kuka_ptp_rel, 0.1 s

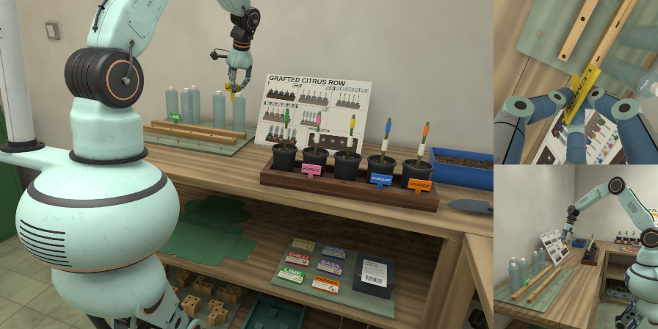R joints 11 28 91 20 48 -24, 571 -53 242, 20 21 -96, 98 -2 20, 0, tips 0 -11 147, 5 4 146, -5 4 146. Torso joints 306. Base. Camera -596 -547 474, 86 33 -39, 36 -93 2

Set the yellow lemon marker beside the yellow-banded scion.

PTP_REL {A1 2.35, A2 -0.30, A3 -0.60, A4 -0.17, A5 2.07, A6 -2.02}
GRIP(15.3)
